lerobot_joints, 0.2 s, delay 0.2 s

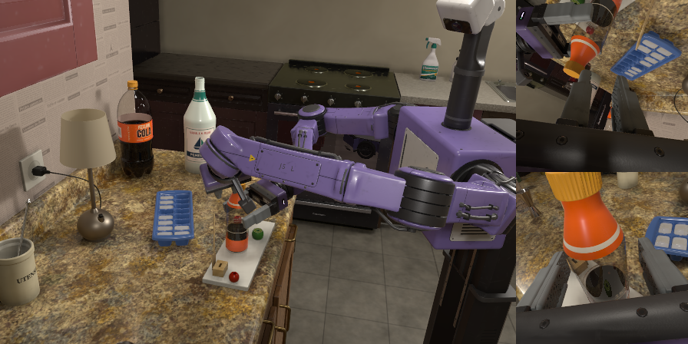R joints 78 40 85 118 -15 57 71, 568 11 115, 83 48 -26, 50 -87 0, 78. L joints 113 36 70 68 -4 -86 -25, 603 103 231, -3 -70 -71, 95 19 -23, 26. Torso joints 765. Base. Camera 636 1035 701, -10 -90 -42, -99 9 5
{"right_j1.pos": 78.4, "right_j2.pos": 39.8, "right_j3.pos": 84.5, "right_j4.pos": 118.0, "right_j5.pos": -15.2, "right_j6.pos": 57.3, "right_j7.pos": 70.8, "right_grip.pos": 83, "left_j1.pos": 113.3, "left_j2.pos": 35.6, "left_j3.pos": 69.9, "left_j4.pos": 68.4, "left_j5.pos": -4.3, "left_j6.pos": -85.8, "left_j7.pos": -25.0, "left_grip.pos": 28, "t1.pos": 765.1, "forward.pos": 0.0, "left.pos": 0.0, "turn_left.pos": 0.0}

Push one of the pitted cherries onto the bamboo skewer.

{"right_j1.pos": 79.0, "right_j2.pos": 43.0, "right_j3.pos": 81.8, "right_j4.pos": 132.9, "right_j5.pos": -21.5, "right_j6.pos": 76.3, "right_j7.pos": 67.3, "right_grip.pos": 83, "left_j1.pos": 106.8, "left_j2.pos": 38.2, "left_j3.pos": 64.5, "left_j4.pos": 61.8, "left_j5.pos": 11.8, "left_j6.pos": -82.6, "left_j7.pos": 10.7, "left_grip.pos": 28, "t1.pos": 765.2, "forward.pos": -0.2, "left.pos": 0.0, "turn_left.pos": 0.0}
